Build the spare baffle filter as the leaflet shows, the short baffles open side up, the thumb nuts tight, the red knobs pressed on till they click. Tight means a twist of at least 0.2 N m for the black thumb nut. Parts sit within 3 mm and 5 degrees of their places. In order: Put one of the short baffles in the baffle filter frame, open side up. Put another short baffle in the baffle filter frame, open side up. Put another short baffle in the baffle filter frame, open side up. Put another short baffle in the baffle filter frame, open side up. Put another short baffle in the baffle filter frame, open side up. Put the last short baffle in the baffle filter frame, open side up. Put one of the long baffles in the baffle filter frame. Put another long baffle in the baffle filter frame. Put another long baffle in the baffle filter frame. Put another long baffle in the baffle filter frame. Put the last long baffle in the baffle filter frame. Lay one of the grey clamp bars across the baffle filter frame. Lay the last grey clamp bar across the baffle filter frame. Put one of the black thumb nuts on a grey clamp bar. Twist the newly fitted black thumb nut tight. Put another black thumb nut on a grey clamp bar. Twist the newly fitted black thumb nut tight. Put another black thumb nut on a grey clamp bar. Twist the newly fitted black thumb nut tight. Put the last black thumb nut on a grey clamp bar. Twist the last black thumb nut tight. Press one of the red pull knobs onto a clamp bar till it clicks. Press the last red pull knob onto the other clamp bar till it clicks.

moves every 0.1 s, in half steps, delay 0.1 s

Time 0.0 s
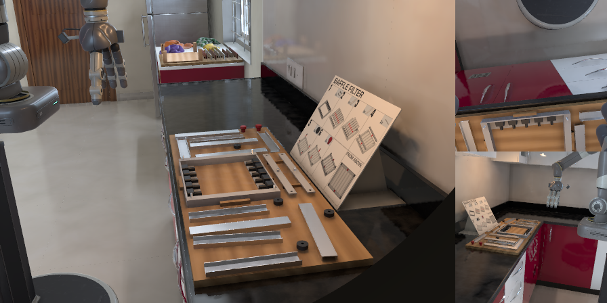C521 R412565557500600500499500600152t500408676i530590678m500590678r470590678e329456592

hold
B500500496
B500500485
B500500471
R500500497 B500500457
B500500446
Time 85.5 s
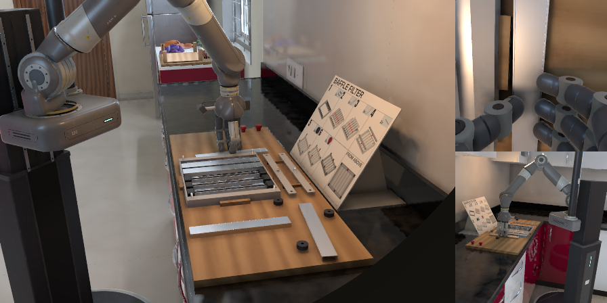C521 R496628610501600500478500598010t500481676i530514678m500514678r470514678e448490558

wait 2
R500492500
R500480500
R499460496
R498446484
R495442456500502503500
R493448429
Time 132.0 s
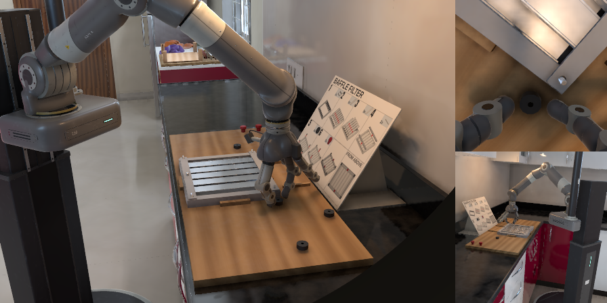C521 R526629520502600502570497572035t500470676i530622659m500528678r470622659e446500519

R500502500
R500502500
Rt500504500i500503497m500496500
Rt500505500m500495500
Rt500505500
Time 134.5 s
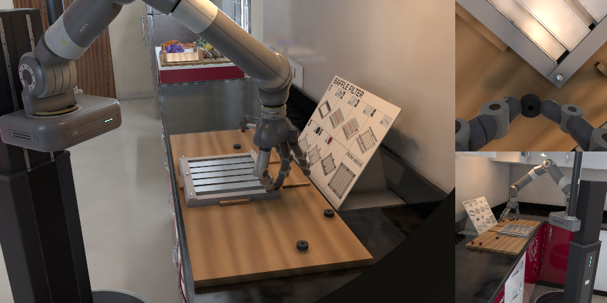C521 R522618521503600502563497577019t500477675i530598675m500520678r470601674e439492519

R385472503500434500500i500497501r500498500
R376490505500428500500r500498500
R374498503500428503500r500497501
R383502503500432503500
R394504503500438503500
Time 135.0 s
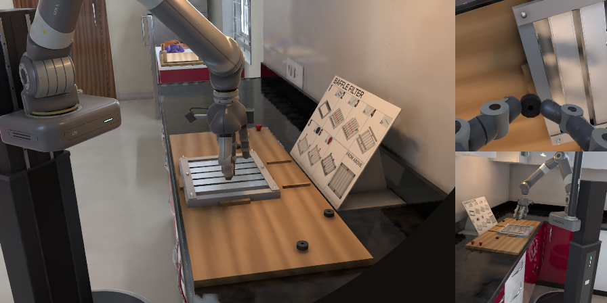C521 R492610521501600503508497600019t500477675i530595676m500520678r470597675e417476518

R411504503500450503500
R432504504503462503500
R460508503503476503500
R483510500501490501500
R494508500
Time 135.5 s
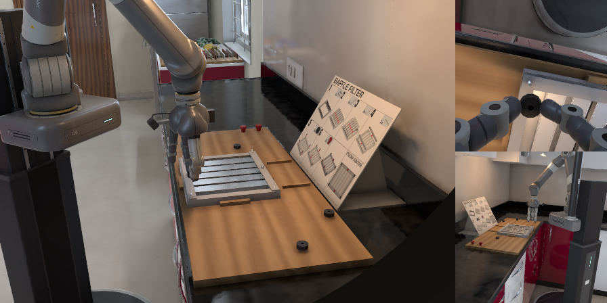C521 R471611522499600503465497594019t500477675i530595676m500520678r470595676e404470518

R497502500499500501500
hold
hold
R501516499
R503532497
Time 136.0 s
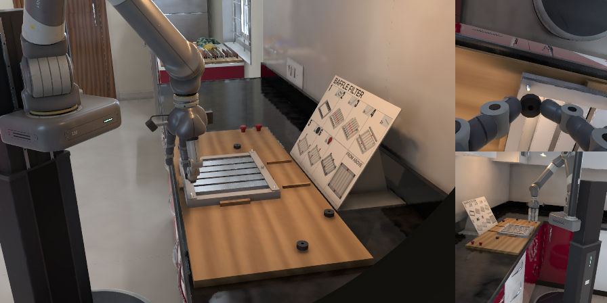C521 R470612522499600503464497593019t500477675i530595676m500520678r470595676e405471517

R503538497
R501534501
R500526500
R500518500
R499512499
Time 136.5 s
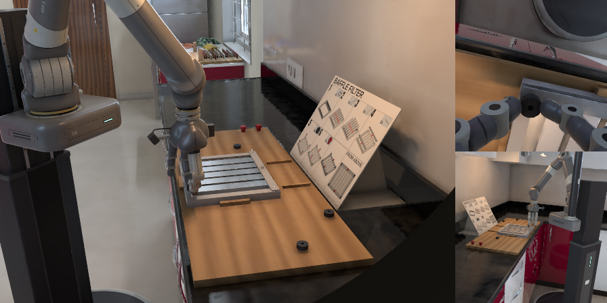C521 R470621522498600503464496593019t500477675i530595676m500520678r470595676e410475514

R499508501
R500506500
R500504500
hold
hold
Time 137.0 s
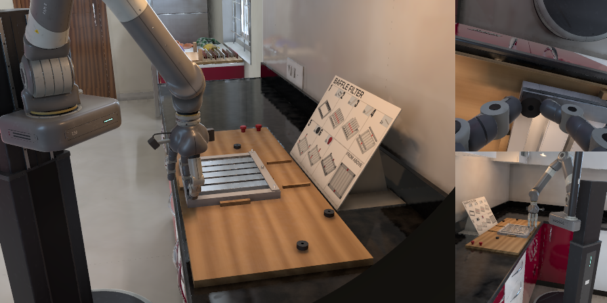C521 R470623522499600503464497593019t500477675i530595676m500520678r470595676e411476513

R500500500500538500500t500510497m500484494
R500500500500578500500t500511497m500483494
R500500500500598500500t500511496
R500500500500608500500
R501500499500614500500
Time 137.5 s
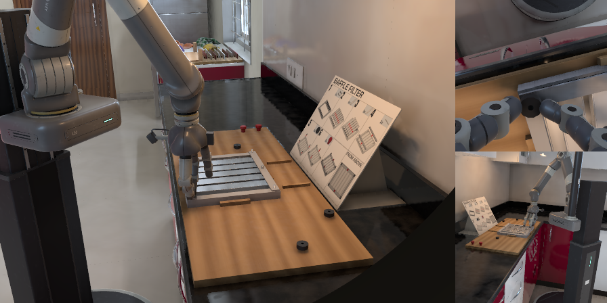C521 R470623522501600503533497594018t500478675i530595676m500519678r470595676e413473520

R501500499500614500500
R500500500499612499500
R503500500499612499500
R503500500500614500500
R501500499500614500500
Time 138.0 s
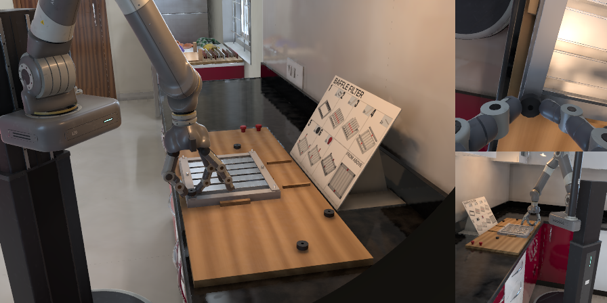C521 R470623522503600501597496524018t500477675i530595676m500519678r470595676e416470529

R500500500500612500500
R500500500500612500500
R500500500500612500500
R500500500499614499500
R500500500499614499500
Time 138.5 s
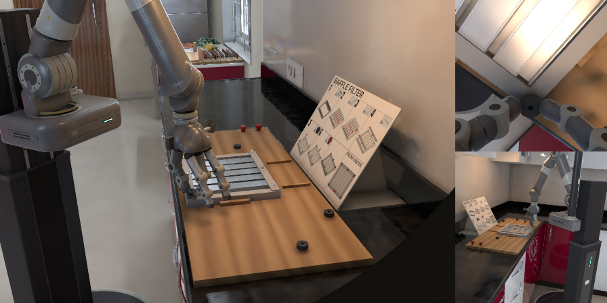C521 R470623522502600497557497418018t500477675i530595676m500519678r470595676e421470543

R500500500500612500500
R501500499500612500500
R501500499500614500500
R500500500500614500500e517508531
R500500500500612500500
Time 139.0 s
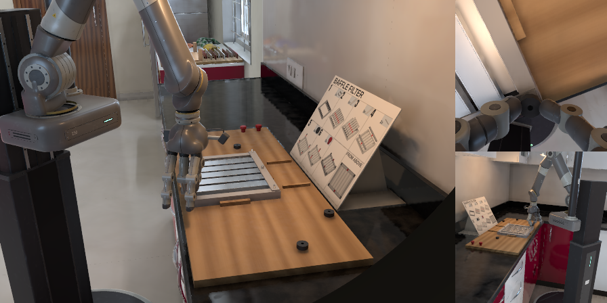C521 R470623522499600497463497407018t500477675i530595676m500519678r470595676e425471551

R501500499499612501500
R500500500499610501500
R500500500500598500500
R501500499500582500500t500509497m500487495
R500500500500550500500t500503499m500496498
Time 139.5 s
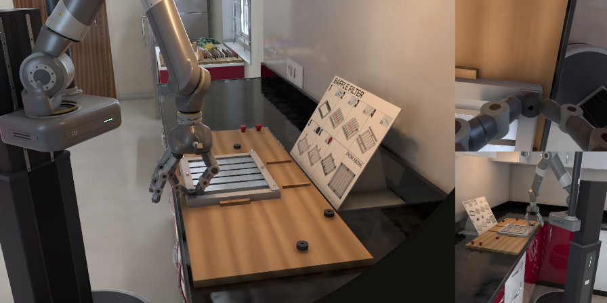C521 R470623522496600500401496489018t500477675i530595676m500519678r470595676e431474561

R500500500500520500500t500499500m500501500
Rt500497500m500502500
R500500500t500496500m500502500
Rt500496500m500503500
Rm500503500
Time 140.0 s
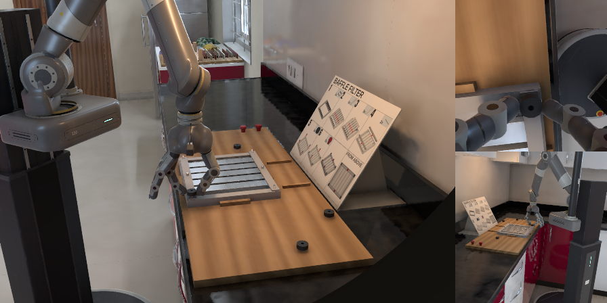C521 R470623522496600500400496498025t500474675i530595676m500522678r470595676e431474562

R500500500500494500500i500505497m500503500r500505497
R500500500500462500500i500516491r500516491
R500500500500428500500i500520488r500520488
R499500499500406500500i500518489m500501500r500519488
R499500499500396500500t500499500i500512492r500515489
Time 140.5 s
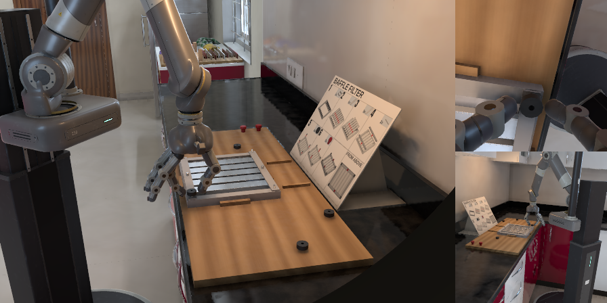C521 R470623522496600498413496452030t500472676i530613666m500526678r470614665e429473558

R500500500500392500500i500509493r500509493
R500500500500390500500i500508494r500506495
R499500501500390500500
R499498501500392500500r500502498
R500498500500392500500
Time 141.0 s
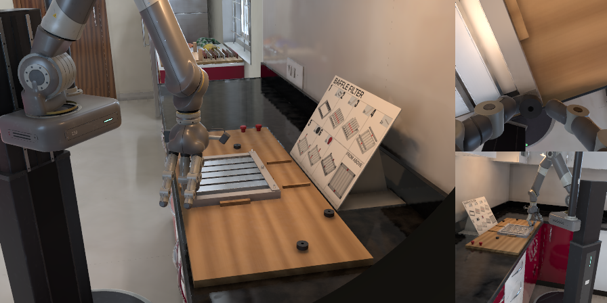C521 R470623522499600496488496401031t500471676i530625657m500526678r470623658e425471551

R501500499501392499500
R499500499501392501500r500501500
R499500499501392501500
R500500500500392500500e479500452
R500500500500392500500
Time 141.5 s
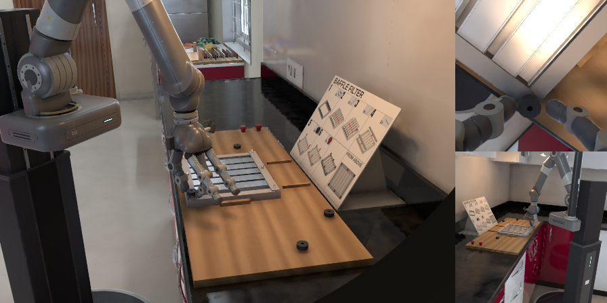C521 R471623522503600498586496450031t500471676i530625657m500526678r470625657e419470538

R499500499501392501500
R500500500501392501500
R500500500500390500500
R499500499500390500500
R499500499501392501500
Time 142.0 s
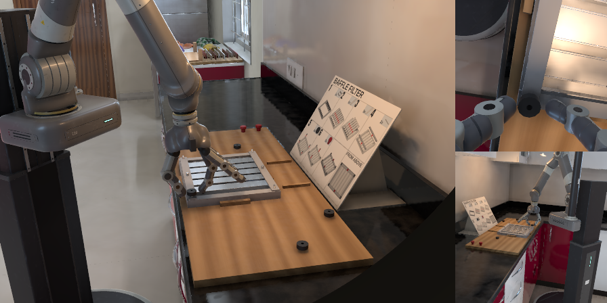C521 R471623522503600501591497542031t500471676i530625657m500526678r470625657e416471529

R500500500501392501500
R500500500500390500500
R500500500500392500500
R500500500500392500500
R500500500501394501500
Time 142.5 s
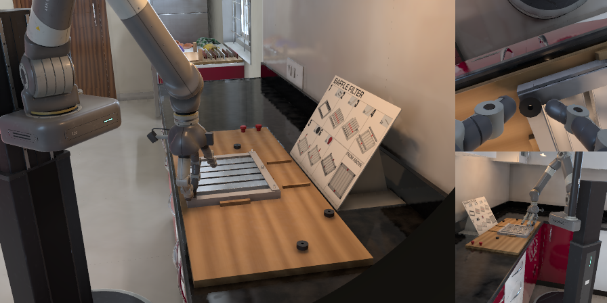C521 R470623522500600503498497600031t500471676i530625657m500526678r470625657e412474516

R500500500501406501500
R500502500500422500500t500504500m500496500
R500500500500454500500m500495500
R501500501500482500500t500504500m500495500
R500500500t500504500m500495500
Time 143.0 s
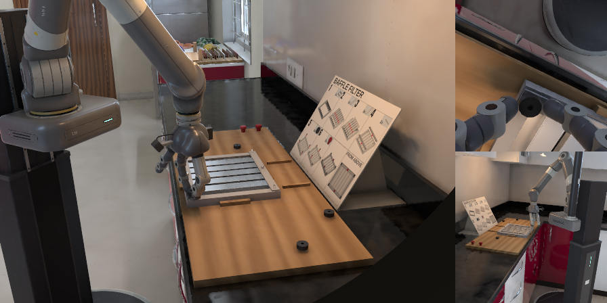C521 R470623522498600503443496582025t500474676i530625657m500523678r470625657e411477510

Rt500504500m500495500
Rt500501500m500499499
Rt500504498i500498501m500493497r500498501
R500500500500506500500t500508497i500495505m500486495r500494505
R500500500500536500500t500511496i500492506m500482493r500493506
R500500500500570500500i500492506r500492506
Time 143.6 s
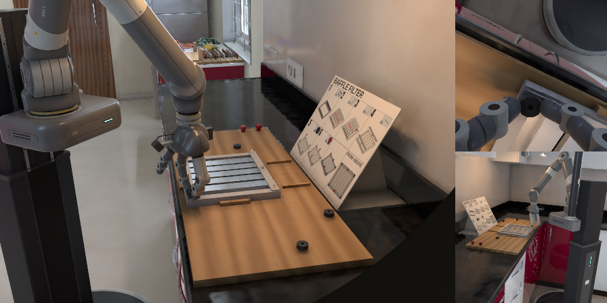C521 R470623522498600503452496588019t500477675i530620661m500519678r470620661e411477511

R500500500500594500500i500492506r500492506
R500498500500606500500i500492505r500492506
R500498500500608500500i500492505r500492505
R500498500500608500500t500511496i500492505r500492505
R500498500500608500500i500492505r500492505
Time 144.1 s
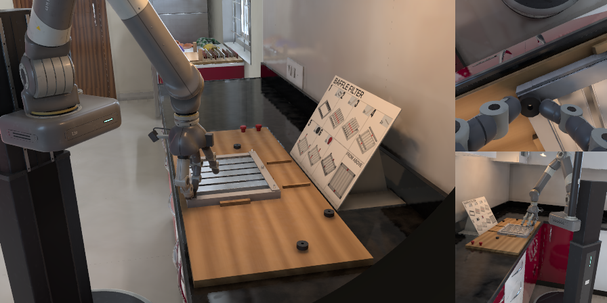C521 R470623522501600503547497588019t500477675i530608669m500519677r470608670e413473521

R500498500500608500500i500492505r500492505
R500498500499608499500i500492504r500492504
R500498500499608499500i500492504
R500498500500608500500
R500498500500608500500i500496502m500484494r500496502
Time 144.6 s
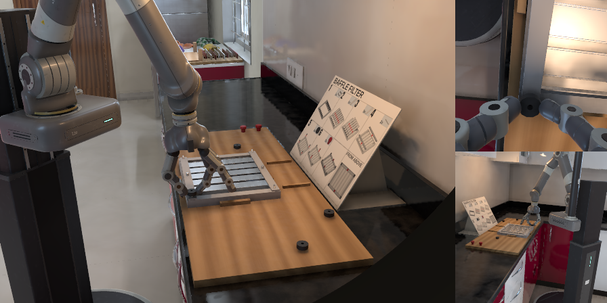C521 R470623522503600500600497504019t500477675i530597675m500519677r470598675e417470532

R500498500500608500500
R501498501500608500500
R501498501500608500500
R501498501499608499500
R501498501499608499500
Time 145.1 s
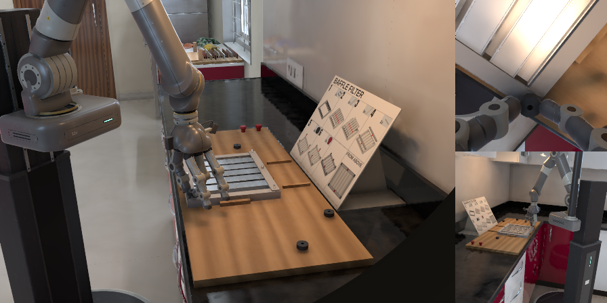C521 R470623522502600497553497415019t500477675i530595676m500519678r470594677e421470543

R501498501500608500500
R501498501500608500500
R501498501500608500500
R501498501500608500500
R503498500500608500500
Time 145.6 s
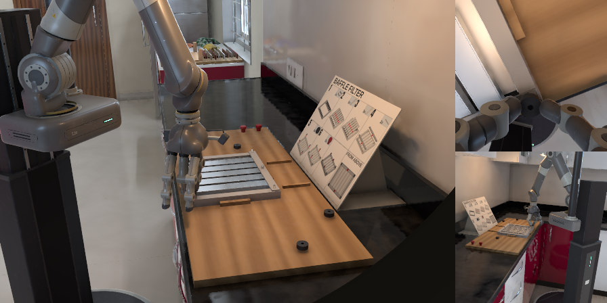C521 R470623522499600497463497407019t500477675i530595676m500519678r470594677e425471550

R503498500500610500500
R500498500499606501500
R501498499499594501500
R501498499500576500500t500508497m500487495
R501498499500546500500t500503499m500495498
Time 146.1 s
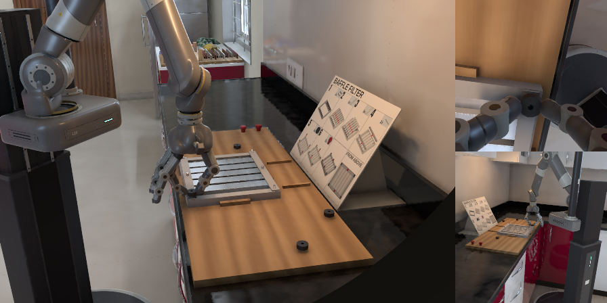C521 R470623522496600500401496485019t500477675i530595676m500520678r470594677e430474561

R500498500500518500500t500499500m500501500
R500498500t500497500m500502500
Rt500496500m500502500
Rt500496500m500503500
Rt500498500
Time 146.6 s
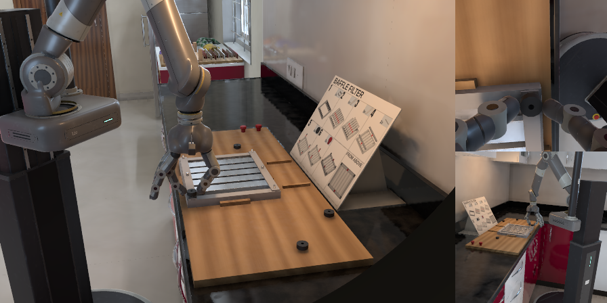C521 R470623522496600500400496493025t500474675i530595676m500523678r470594677e431474562

R500500500500494500500t500499500i500509496m500503500r500509496
R500500500500464500500t500499500i500519490r500517491
R499500499500430500500i500520489r500517490e487490473
R499500499500406500500i500515490r500515490
R500500500500396500500i500509493r500513490
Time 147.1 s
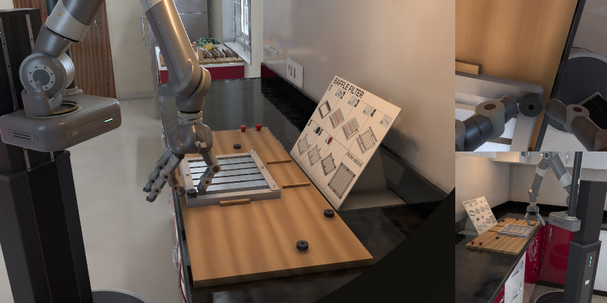C521 R470623522497600498414496448030t500472675i530615665m500526678r470612667e428472557

R500500500500392500500r500512491
R500500500500392500500i500505495r500508493
R500500500500392500500i500505496
R499500501500392500500i500505496r500502498
R499500501500392500500
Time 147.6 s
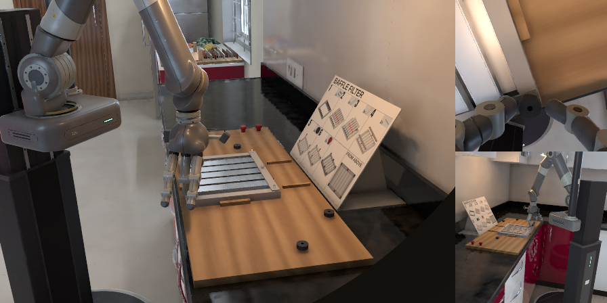C521 R470623522500600496502496400030t500472675i530619662m500526678r470624658e424470548

R500498500500392500500i500505496
R499498499501392501500i500504496
R499500499501392501500i500503497
R499502499501394501500i500503497
R500500500500394500500i500504496
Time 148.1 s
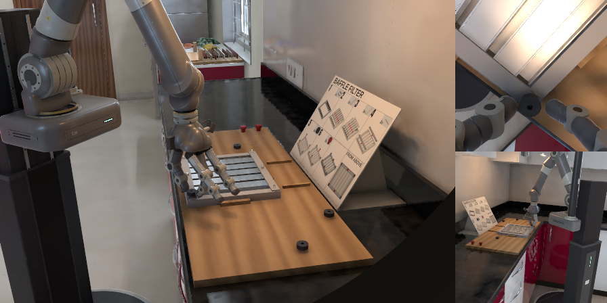C521 R470623522503600497582496443030t500472675i530621660m500526678r470625657e420470540

R500500500501392499500
R500500500501392501500
R499500499501392501500i500503497
R500500500500392500500
R500500500500394500500
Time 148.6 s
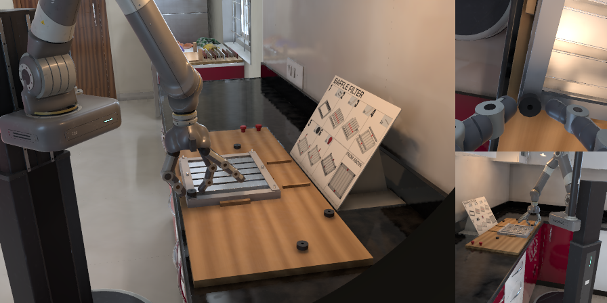C521 R470623522503600501586497552030t500472675i530621660m500526678r470625657e415471527

R500500500500392500500i500503497
R501500499501392501500
R501500499501392501500
R500502500500392500500i500503497e488516455
R499502501500394500500
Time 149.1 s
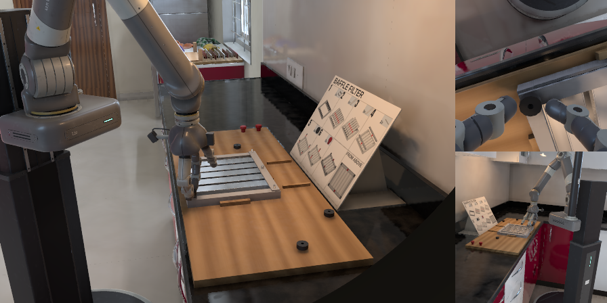C521 R471623522500600503508497600030t500472675i530620661m500526678r470625657e413474518

R499500499500406500500i500503497
R500500500500424500500t500503501i500506495m500495500
R500500500500456500500t500504501m500494500
R501500501500482500500
Rt500505500m500494500
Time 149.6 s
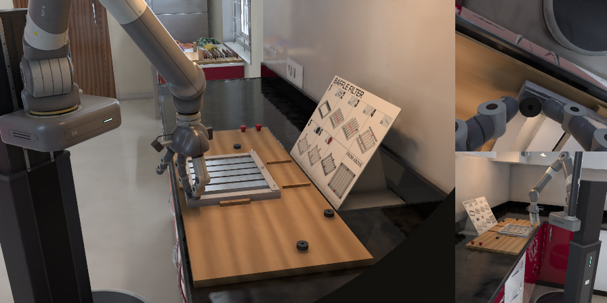C521 R470623522498600503443497582024t500474676i530623659m500522678r470625657e411477510

Rt500503499m500496499
Rt500507497i500498502m500489496r500496504
Rt500511496i500494505m500483493r500493506
R500500500500506500500t500512495i500490508m500482492r500493506
R500500500500536500500t500512496m500481493r500492506
R500498500500570500500i500492506r500492506
